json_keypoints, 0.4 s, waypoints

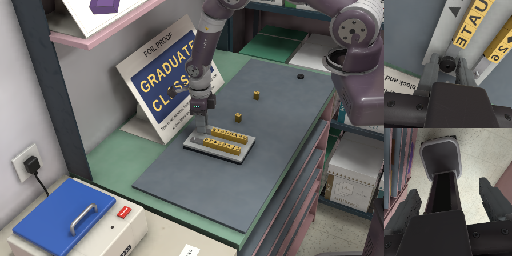R 237 -97 1153, 0 0 -100, 0 -100 0, 94. L 232 569 917, 0 0 -100, -98 21 0, 30. Base. Camera -892 524 1783, 79 6 -61, 2 -100 -7
{"right": {"points": [237.1, -97.1, 1272.7, 236.8, -40.4, 1152.6, 236.9, -154.4, 1152.8]}, "left": {"points": [232.5, 569.4, 1036.5, 208.1, 574.3, 916.5, 256.8, 563.9, 916.5]}, "base": [0.0, 0.0, 0.000]}

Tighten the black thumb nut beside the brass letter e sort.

{"right": {"points": [236.7, -97.4, 1272.7, 236.5, -40.6, 1152.6, 236.5, -154.6, 1152.8]}, "left": {"points": [232.1, 567.9, 1038.8, 208.3, 561.3, 918.8, 256.1, 575.2, 918.9]}, "base": [0.1, 0.0, 0.000]}
